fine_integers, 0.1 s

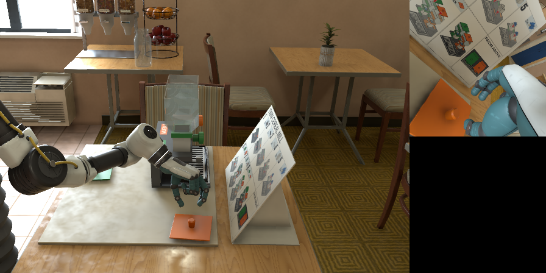R 352 -588 860, -21 -25 -95, 35 -92 17, 38, tips 15 20 124, 24 73 125, 6 73 125, -10 40 66, -22 40 59. Base. Camera -535 -1000 1516, 84 35 -42, 40 -92 2
35167,-58847,86048,28588,4961,-3666,3807,1468,2029,12404,2402,7325,12504,609,7347,12523,-984,4014,6607,-2151,3952,5929,0,0,0

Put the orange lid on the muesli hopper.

35111,-58862,85515,28585,4959,-3667,3775,1478,2018,12405,2399,7331,12502,607,7353,12519,-984,4014,6589,-2131,3955,5938,-1,-1,-1
